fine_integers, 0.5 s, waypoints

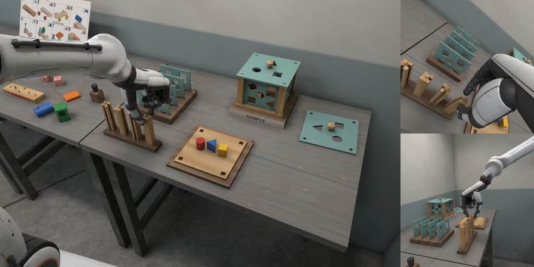R 576 -9 134, 0 1 -100, 98 -19 -1, 13, tips 21 42 176, 22 91 178, 9 62 105, -14 57 94, -30 55 85. Base. Camera -77 -391 711, 71 23 -67, 28 -96 -3
57609,-905,13444,-24160,-19959,-1,1321,2144,4191,17607,2191,9120,17810,872,6163,10499,-1364,5697,9389,-3003,5541,8492,0,0,0

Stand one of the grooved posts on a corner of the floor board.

57614,-951,10890,-24225,-20010,-98,0,2306,6380,17059,2509,6750,17138,871,6168,10155,-1414,5697,9089,-3003,5541,8192,15,-2,1
